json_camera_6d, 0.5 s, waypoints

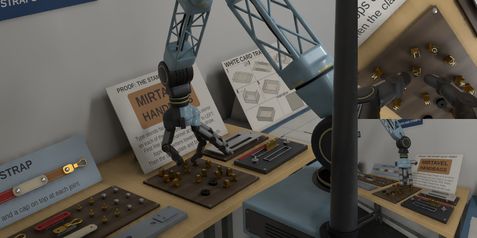R 24 119 1837, 12 93 35, 99 -14 2, 21, tips 0 -23 176, 30 124 157, 0 21 178, -30 125 157. Base. Camera 809, -6 -93 -35
{"arm": {"position": [0.024, 0.119, 1.837], "rotation": [-0.069, -0.343, 0.937, 0.990, -0.136, 0.023], "gripper": 0.021, "thumb": [0.000, -0.023, 0.176], "index": [0.030, 0.124, 0.157], "middle": [0.000, 0.021, 0.178], "ring": [-0.030, 0.125, 0.157]}, "base": [0.000, 0.000, 0.000]}

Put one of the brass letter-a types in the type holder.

{"arm": {"position": [0.025, 0.141, 1.846], "rotation": [-0.054, -0.342, 0.938, 0.993, -0.121, 0.013], "gripper": 0.021, "thumb": [0.000, -0.023, 0.176], "index": [0.030, 0.124, 0.157], "middle": [0.000, 0.022, 0.178], "ring": [-0.030, 0.125, 0.156]}, "base": [0.000, 0.000, 0.000]}
